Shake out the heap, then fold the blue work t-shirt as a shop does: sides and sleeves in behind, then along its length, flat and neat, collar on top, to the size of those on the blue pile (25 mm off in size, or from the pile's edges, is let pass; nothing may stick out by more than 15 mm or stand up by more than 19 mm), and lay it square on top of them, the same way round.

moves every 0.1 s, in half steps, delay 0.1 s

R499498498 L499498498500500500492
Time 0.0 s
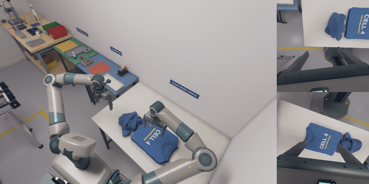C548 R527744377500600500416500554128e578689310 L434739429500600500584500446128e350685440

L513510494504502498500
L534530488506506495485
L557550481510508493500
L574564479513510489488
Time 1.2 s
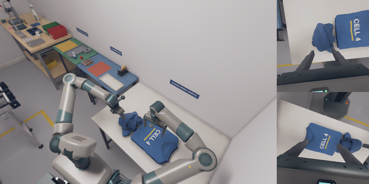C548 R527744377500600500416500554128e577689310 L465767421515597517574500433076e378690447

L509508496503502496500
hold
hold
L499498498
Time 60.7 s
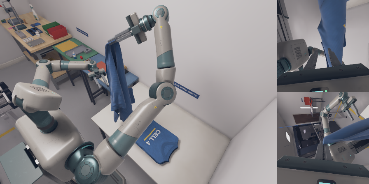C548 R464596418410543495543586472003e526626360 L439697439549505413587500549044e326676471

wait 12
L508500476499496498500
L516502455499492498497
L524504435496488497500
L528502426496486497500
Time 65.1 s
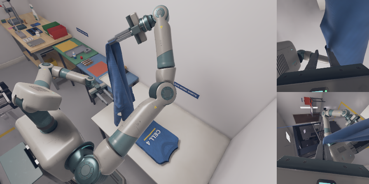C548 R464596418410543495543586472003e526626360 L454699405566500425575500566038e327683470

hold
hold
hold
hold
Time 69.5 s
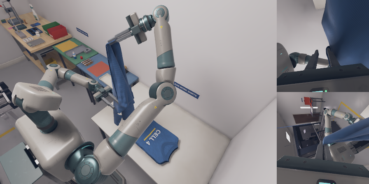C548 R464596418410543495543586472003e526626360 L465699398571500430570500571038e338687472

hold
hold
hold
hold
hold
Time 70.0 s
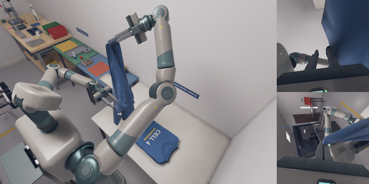C548 R464596418410543495543586472003e526626360 L465699398571500430570500571038e338687472

hold
hold
hold
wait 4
L514498493500488500500
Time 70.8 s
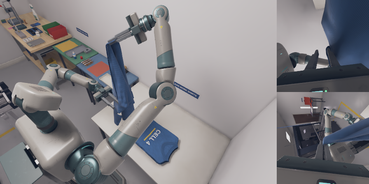C548 R464596418410543495543586472003e526626360 L465699398571500430570500571038e338687472

L528496489502474499500
L537494484502464499500
L539494485500458500500
L540494487500458500500
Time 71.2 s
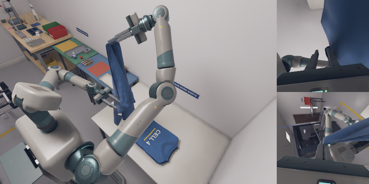C548 R464596418410543495543586472003e526626360 L470699397581500441559499581038e338691472

L537496489500462500500
L523496493500474500500
hold
L503498496
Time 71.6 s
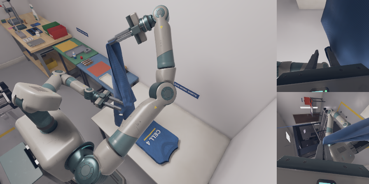C548 R464596418410543495543586472003e526626360 L475698396591500458542500591038e343700470

hold
hold
hold
hold
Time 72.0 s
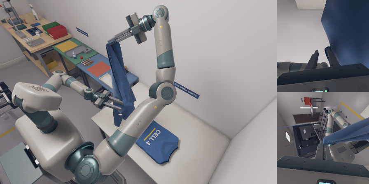C548 R464596418410543495543586472003e526626360 L475698396591500459541500591038e343701470

hold
hold
hold
hold
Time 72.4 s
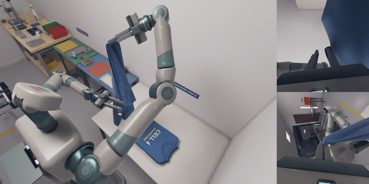C548 R464596418410543495543586472003e526626360 L476698396591500459541500591038e343701470

hold
hold
hold
hold
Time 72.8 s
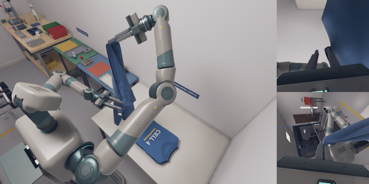C548 R464596418410543495543586472003e526626360 L475698396591500459541500591038e343701470

hold
hold
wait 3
L499480503500502500500
L498462510500504500500
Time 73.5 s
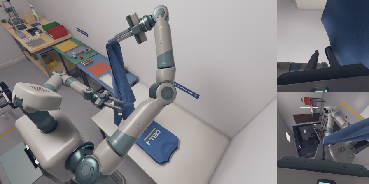C548 R464596418410543495543586472003e526626360 L475698396591500459541500591038e343701470

L497446517500506500500
L495440518500506500500
L494436521500506500500
L494434521502508499500
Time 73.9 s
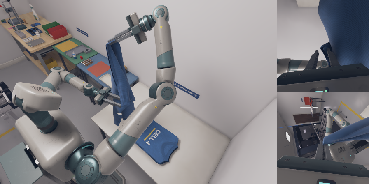C548 R464596418410543495543586472003e526626360 L475691399590500456544500590038e342693472

L496436520
L496444515500506500500
L497462508
hold
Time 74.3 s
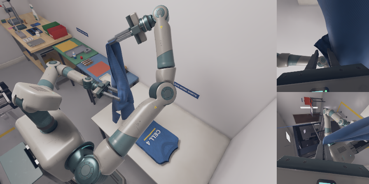C548 R464596418410543495543586472003e526626360 L474680403588500453547499588038e340680474

hold
hold
hold
hold
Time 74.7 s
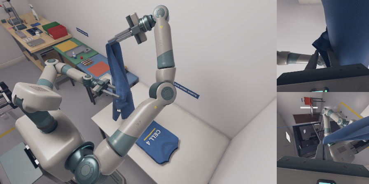C548 R464596418410543495543586472003e526626360 L474678403588500452548500588038e340678475

hold
hold
hold
hold
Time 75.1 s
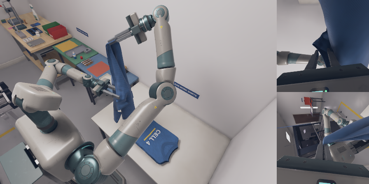C548 R464596418410543495543586472003e526626360 L474678403588500452548500588038e340678475

hold
hold
hold
hold
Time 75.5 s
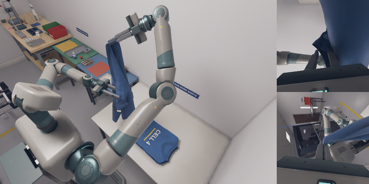C548 R464596418410543495543586472003e526626360 L474678403588500452548500588038e340678475

hold
hold
hold
hold
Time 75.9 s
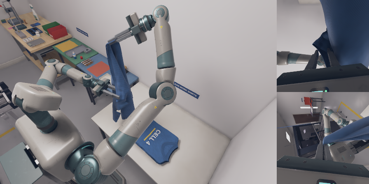C548 R464596418410543495543586472003e526626360 L474678403588500452548500588038e340678475

hold
hold
hold
hold
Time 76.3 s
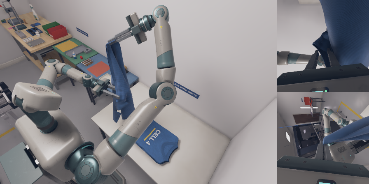C548 R464596418410543495543586472003e526626360 L474678403588500452548500588038e340678475

hold
hold
hold
hold
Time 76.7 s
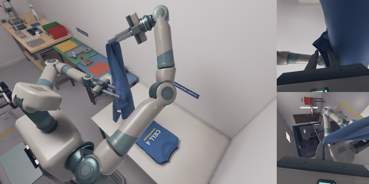C548 R464596418410543495543586472003e526626360 L474678403588500452548500588038e340678475

hold
hold
hold
hold
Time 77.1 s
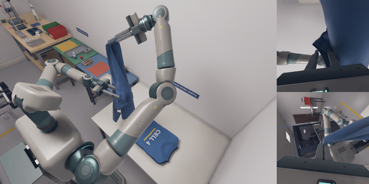C548 R464596418410543495543586472003e526626360 L474678403588500452548500588038e340678475

hold
hold
hold
hold
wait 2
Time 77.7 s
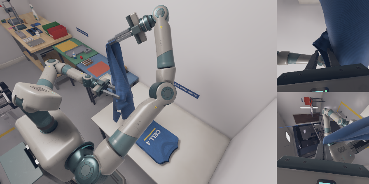C548 R464596418410543495543586472003e526626360 L474678403588500452548500588038e340678475

hold
L501522493
L502546490
L501568488
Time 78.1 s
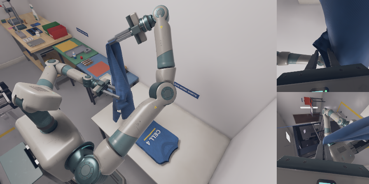C548 R464596418410543495543586472003e526626360 L474679403588500452548500588038e340679475

L500574487
L500574487
L500568487
L500546491
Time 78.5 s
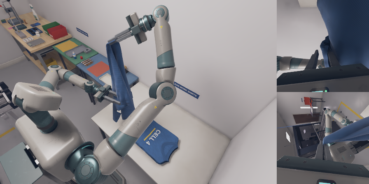C548 R464596418410543495543586472003e526626360 L474693402588500452548500588038e339690472

L501522493
hold
L500500496
hold
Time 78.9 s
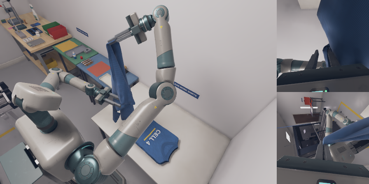C548 R464596418410543495543586472003e526626360 L474697401588500452548500588038e339695471

hold
hold
hold
L500498496500500500461
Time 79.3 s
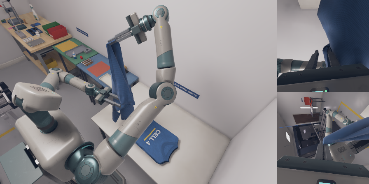C548 R464596418410543495543586472003e526626360 L474697401588500452548500588038e339695471

hold
hold
hold
hold
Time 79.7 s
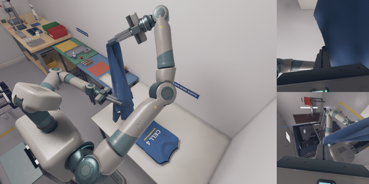C548 R464596418410543495543586472003e526626360 L474697401588500452548500588002e339695471

hold
hold
hold
hold
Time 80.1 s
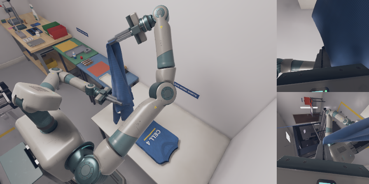C548 R464596418410543495543586472003e526626360 L474697401588500452548500588002e339695471

hold
hold
hold
hold
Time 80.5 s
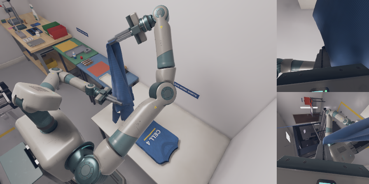C548 R464596418410543495543586472003e526626360 L474697401588500452548500588002e339695471

hold
hold
hold
hold
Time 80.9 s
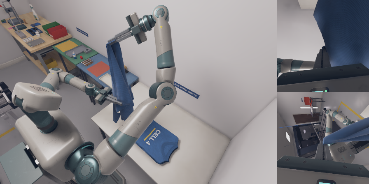C548 R464596418410543495543586472003e526626360 L474697401588500452548500588002e339695471

hold
hold
hold
hold
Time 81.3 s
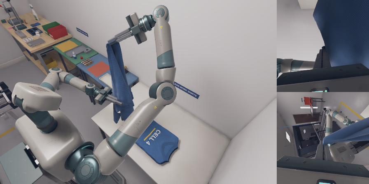C548 R464596418410543495543586472003e526626360 L474697401588500452548500588002e339695471

hold
hold
hold
hold
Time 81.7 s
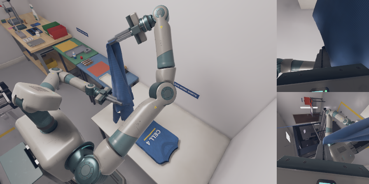C548 R464596418410543495543586472003e526626360 L474697401588500452548500588002e339695471

hold
hold
hold
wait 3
R505500493497506499500 L490492507504502503500
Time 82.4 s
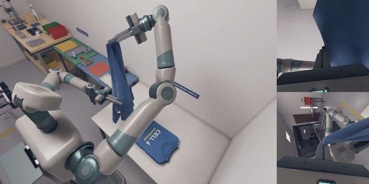C548 R464596418410543495543586472003e526626360 L474697401588500452548500588002e339695471

R513502491494510501500 L476486519505502506500
R523506489488518503500 L460478533507504510500
R531508487487522504500 L451472542508504512500
R535510485484526503500 L450466547509506513500
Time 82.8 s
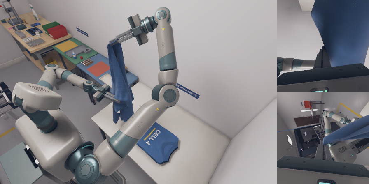C548 R466597418409542499540585465003e529627358 L470695405587504451549499587002e335687472

R536510487484526503500 L449462550509506513500
R536510487482526504500 L449460550510506515500e439392485
R538512486480528505500 L447456555511506517500e439408476
R541514484478532504500 L448454557511506519500
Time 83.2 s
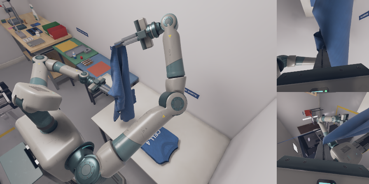C548 R473599416409541509532581451003e536631350 L461689414584514448552499585002e324667470

R545516482478534504500 L450448558511508519500
R546516480478534504500 L454442556513508518500
R545516478478534506500 L459438553513508518500
R543516479479534508500 L466436552513506518500
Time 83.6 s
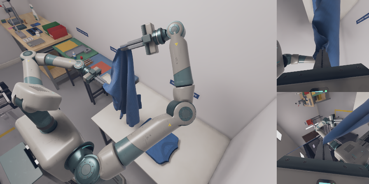C548 R480602414411541522518574435003e544633339 L452680425580526446556499583002e314655465

R541516480480534510500 L470434553513506518500
R541518480481534511500 L470430553514506515500
R543518479480534514500 L472426552514506515500
R544518476481534516500 L475424553514504515500e514452497
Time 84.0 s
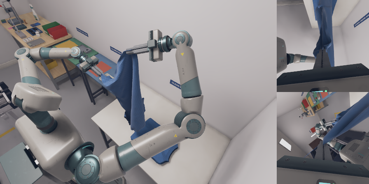C548 R487606411415539535499566425003e550636327 L446669435575539446559499581002e311648463

R544518476483534515500 L476420552512504516500e521444498
R542518477482534513500 L478418551512506516500
R542518477482534513500 L481416552512506516500
R542520477482536513500 L483414553514506515500
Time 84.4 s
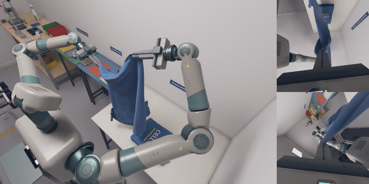C548 R495609408420536548478556420003e555640313 L442655444569550447562499579002e313640462

R543520479482536513500 L488410553514506515500
R542520477482534513500 L490408552514506515500
R544522476482534513500 L494404547514504515500e565422497
R544522476482534513500 L496404546514504515500e571418494
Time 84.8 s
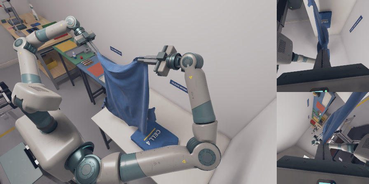C548 R502613405428536560457545422003e558641300 L440640454562560449564499576002e321630462

R540522476482534513500 L501404544512504516500e575418490
R536520478483530511500 L503410538512504514500
R529518481487524509500 L506426530510504511500
R524512486490518507500 L504442522508504507500
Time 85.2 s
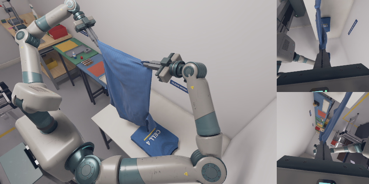C548 R509617402438538569440533428003e558641288 L440624462554569452566500575002e332616461

R512508492494512505500 L502466513504502505500
R505502496496506502500
L498494501
hold
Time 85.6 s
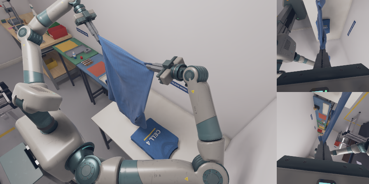C548 R512619401442539571434529431003e558641283 L441619464552572453567500574002e339610460

hold
hold
hold
hold
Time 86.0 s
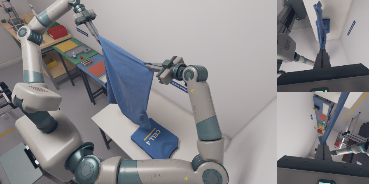C548 R512619401442539571434529431003e558641283 L441619465552572453567500574002e339610460

hold
hold
hold
hold
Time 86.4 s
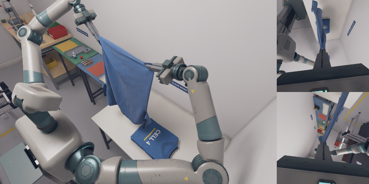C548 R512619401442539571434529431003e558641283 L441619465552572453567500574002e339610460

hold
hold
hold
hold
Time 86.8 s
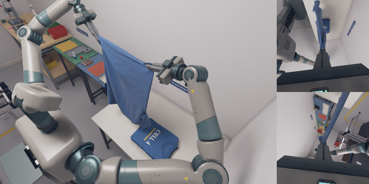C548 R512619401442539571434529431003e558641283 L441619465552572453567500574002e339610460

hold
hold
hold
hold
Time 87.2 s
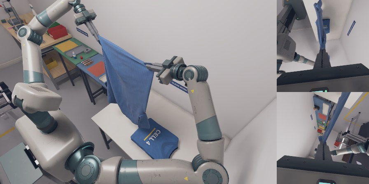C548 R512619401442539571434529431003e558641283 L441619465552572453567500574002e339610460

hold
hold
hold
hold
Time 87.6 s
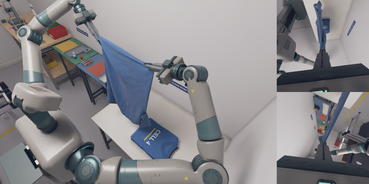C548 R512619401442539571434529431003e558641283 L441619465552572453567500574002e339610460

hold
hold
hold
hold
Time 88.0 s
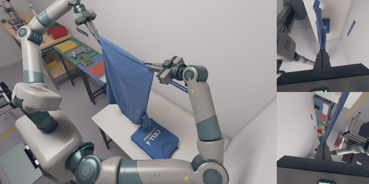C548 R512619401442539571434529431003e558641283 L441619465552572453567500574002e339610460

hold
hold
hold
hold
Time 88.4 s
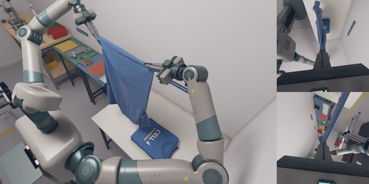C548 R512619401442539571434529431003e558641283 L441619465552572453567500574002e339610460

hold
hold
hold
hold
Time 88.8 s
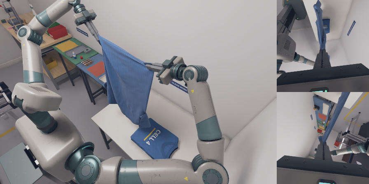C548 R512619401442539571434529431003e558641283 L441619465552572453567500574002e339610460

hold
hold
hold
hold
